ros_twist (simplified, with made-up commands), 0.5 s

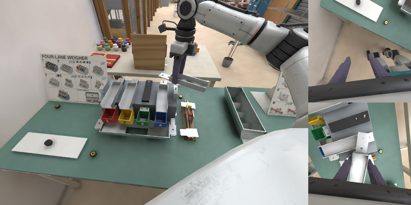R 503 -344 1043, 0 0 -100, 53 -85 0, 50. L 320 335 1091, 0 0 -100, 1 -100 0, 61. Base. Head -27 46. Camera 141 -37 1360, 61 -32 -72, -46 -89 0

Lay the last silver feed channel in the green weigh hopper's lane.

right_twist: {linear: {x: 0.071, y: 0.141, z: -0.018}, angular: {x: 0.00, y: -0.01, z: -1.24}}
right_gripper: {position: 0.046}
left_twist: {linear: {x: 0.000, y: 0.000, z: 0.000}, angular: {x: 0.00, y: 0.00, z: 0.00}}
left_gripper: {position: 0.061}
cmd_vel: {linear: {x: 0.000, y: 0.000}, angular: {z: 0.000}}
head: {pan: 0.00, tilt: 0.00}
